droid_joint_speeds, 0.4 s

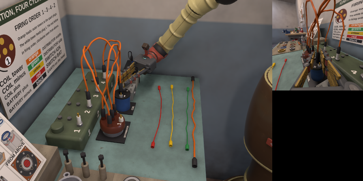R joints 75 42 58 45 85 85 33, 456 -546 928, 96 26 -12, 27 -96 3, 22. Torso joints 266. Base. Camera 969 184 1471, -51 -65 -55, -78 62 0

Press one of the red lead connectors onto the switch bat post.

[0.01, -0.59, 0.22, 0.30, -0.41, -0.56, 0.19, 0.84, 0.010, 0.000, 0.000, 0.000]
